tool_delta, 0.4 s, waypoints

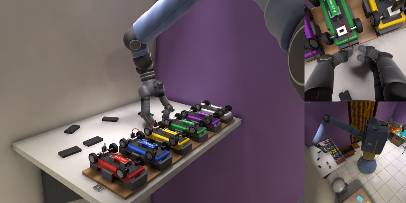R 43 403 973, 29 91 -29, -87 12 -48, 12, tips 0 -18 176, 15 17 178, -15 16 177. Base. Camera 1231, 1 31 95, 100 -3 0

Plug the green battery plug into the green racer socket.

R505497500488481490505t500501500i500500500m500510505 B500500501
